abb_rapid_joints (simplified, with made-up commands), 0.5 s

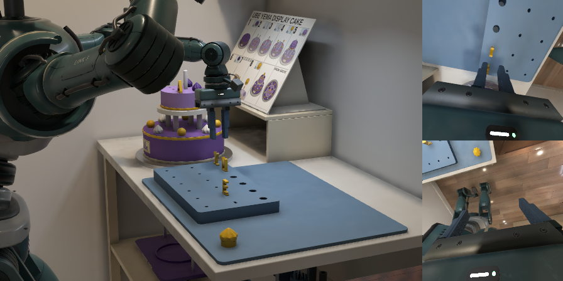R joints 128 69 -75 131 -43 115 -105, 231 -260 375, 0 0 -100, 0 -100 0, 110. L joints 90 39 -94 82 94 -83 -46, 534 195 129, 0 -10 -100, -100 -1 1, 23. Torso joints 405. Base. Camera -88 -1372 557, 35 90 -26, 93 -36 -1
T_ROB_R: MoveAbsJ [127.7,69.2,-75.3,131.1,-43.3,115.2,-105.2], v10, fine, tool0;
T_ROB_R: g_MoveTo 110.0;
T_ROB_L: MoveAbsJ [89.5,38.7,-93.5,82.2,94.4,-82.6,-46.2], v10, fine, tool0;
T_ROB_L: g_MoveTo 23.3;
Set_torso [404.8];
Set_base [0.0,0.0,0.0];

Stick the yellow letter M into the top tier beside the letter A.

T_ROB_L: MoveAbsJ [85.3,35.1,-94.3,80.1,91.5,-78.5,-44.8], v100, fine, tool0;
